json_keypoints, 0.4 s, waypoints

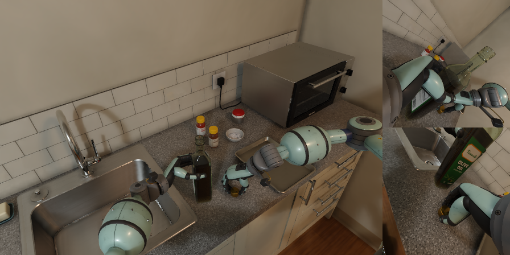R 531 -50 929, -1 0 -100, 82 57 -1, 25, tips 15 27 124, 24 67 125, 6 67 125, -10 40 60. L 593 54 1067, -47 -87 -16, -88 47 0, 57, tips 15 -10 124, 21 -82 125, 4 -82 125, -13 -82 122. Camera 107 365 1678, 69 -40 -61, -54 -84 -6
{"right": {"points": [531.9, -49.5, 1049.0, 512.6, -62.8, 929.2, 549.3, -37.2, 928.8], "thumb": [15.1, 27.2, 124.4], "index": [23.7, 67.2, 125.3], "middle": [6.1, 66.6, 125.1], "ring": [-10.0, 40.3, 60.2]}, "left": {"points": [649.7, 158.1, 1086.4, 559.8, 72.1, 1066.8, 627.2, 35.7, 1066.7], "thumb": [15.4, -10.4, 124.3], "index": [21.2, -81.9, 125.2], "middle": [4.1, -82.2, 125.1], "ring": [-12.6, -82.1, 121.7]}}

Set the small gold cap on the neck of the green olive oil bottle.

{"right": {"points": [532.7, -49.0, 1103.9, 519.4, -57.9, 984.0, 544.2, -40.8, 983.7], "thumb": [17.0, 46.0, 119.0], "index": [22.1, 56.3, 122.3], "middle": [5.9, 58.5, 122.2], "ring": [-10.0, 41.6, 57.0]}, "left": {"points": [650.7, 159.0, 1086.2, 567.2, 69.5, 1066.6, 621.8, 40.1, 1066.5], "thumb": [16.3, -31.0, 122.2], "index": [21.0, -71.8, 124.4], "middle": [4.1, -75.5, 124.1], "ring": [-12.6, -79.7, 121.6]}}
